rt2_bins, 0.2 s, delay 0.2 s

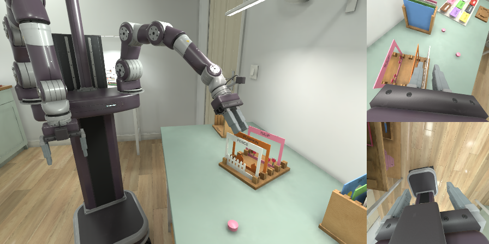R 328 -120 879, 0 0 -100, 0 -100 0, 94. L 610 389 974, 70 3 -71, 4 -100 -1, 26. Base. Camera 1014 -74 1212, -80 48 -35, 51 86 0

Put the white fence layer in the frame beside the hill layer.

0 128 128 128 128 128 128 0 128 128 118 128 128 128 184 128 128 128
